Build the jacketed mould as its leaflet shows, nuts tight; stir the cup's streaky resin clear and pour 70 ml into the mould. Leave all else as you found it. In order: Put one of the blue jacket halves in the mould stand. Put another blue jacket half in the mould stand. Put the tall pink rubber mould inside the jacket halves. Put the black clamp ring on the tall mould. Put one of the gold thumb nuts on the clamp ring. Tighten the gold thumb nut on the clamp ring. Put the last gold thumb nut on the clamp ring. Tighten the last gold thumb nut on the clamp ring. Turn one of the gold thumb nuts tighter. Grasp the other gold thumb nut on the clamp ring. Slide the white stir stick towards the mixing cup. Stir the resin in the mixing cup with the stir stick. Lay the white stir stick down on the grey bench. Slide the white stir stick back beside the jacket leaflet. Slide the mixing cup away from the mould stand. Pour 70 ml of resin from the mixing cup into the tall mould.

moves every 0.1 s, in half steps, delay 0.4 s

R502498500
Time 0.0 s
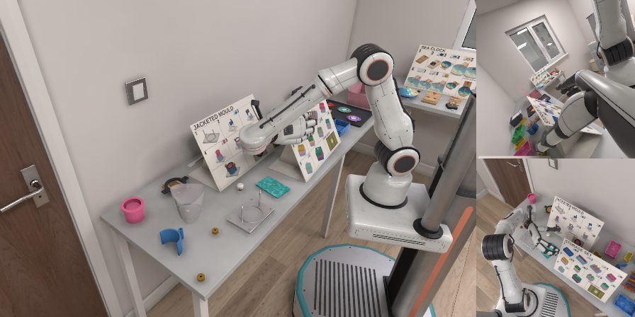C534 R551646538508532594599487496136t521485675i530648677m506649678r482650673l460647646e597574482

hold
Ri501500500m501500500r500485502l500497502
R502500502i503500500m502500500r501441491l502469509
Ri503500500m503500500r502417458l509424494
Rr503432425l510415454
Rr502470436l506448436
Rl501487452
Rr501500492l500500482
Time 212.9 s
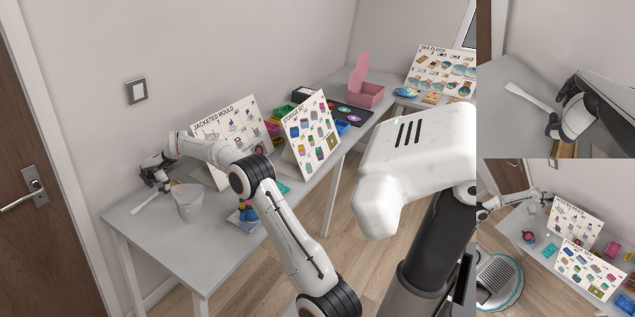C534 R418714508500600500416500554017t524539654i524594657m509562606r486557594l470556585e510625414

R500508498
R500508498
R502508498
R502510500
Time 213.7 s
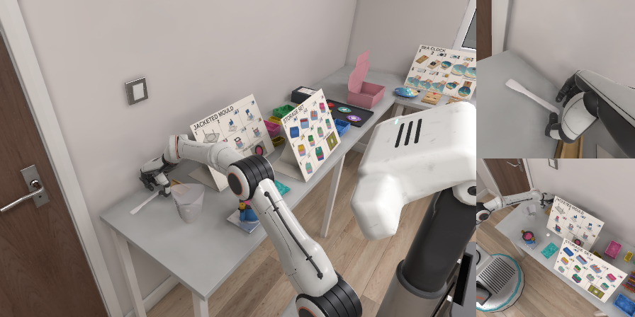C534 R418719507500600500416500554017t524539654i524594657m509562606r486557594l470556585e510627415

R502504498500498500500
R502498498500500500500
hold
hold
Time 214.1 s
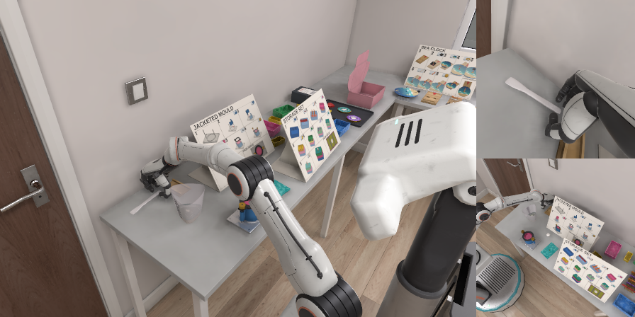C534 R418720508500600500416500554017t524539654i524593656m509562606r486557594l470556585e509627416

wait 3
R500498498500498500500t500504500i500496500
hold
Rt500504500i501495500
R502498498i501495500
Rt500502500
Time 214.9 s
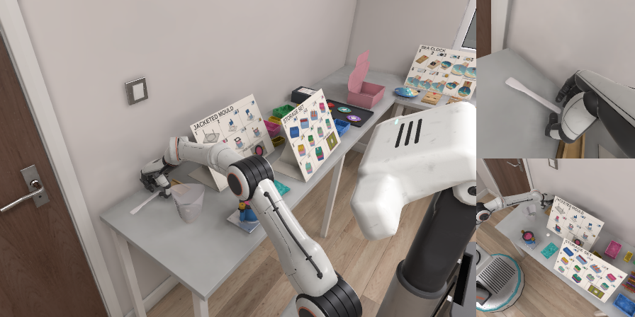C534 R418720508500600500416500554017t524539654i524593656m509562606r486557594l470556585e509627416

Rt500502500i500496500
Rt500503500i500496500
Rt500504500i500496500
Rt500504500i500495500
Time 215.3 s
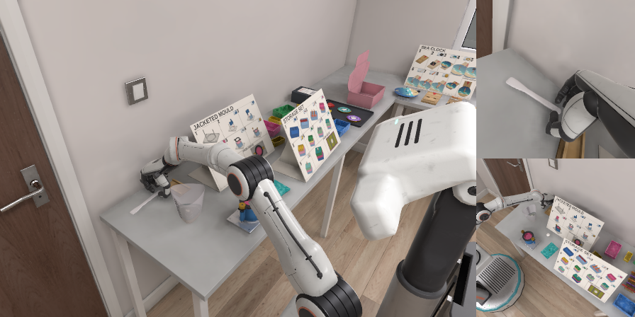C534 R418720508500600500415500553010t524544654i525588656m509562606r486557594l470556585e509627416

Rt500504500i501495500
Rt500504500i501495500
Rt500499500i500499500
R502500498t500502498i500498498m500500498r500500498l501500498
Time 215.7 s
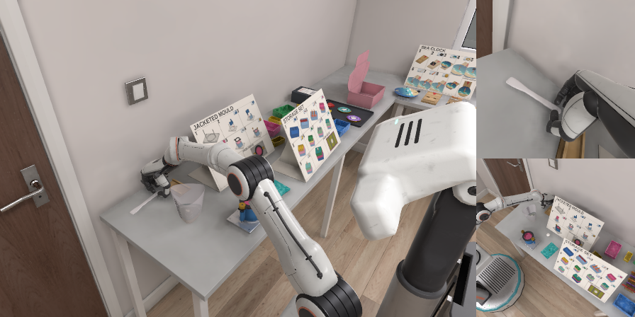C534 R418720508500600500415500553004t524547655i526583656m509562606r486557594l470556585e509627416

R502502498i500497498m500500495r500500496l501500496
Rt500505498i500496498r500500496
Rm500500495r500500496l501500496
Rt501506498i501495498m500500496r500500496l501501496
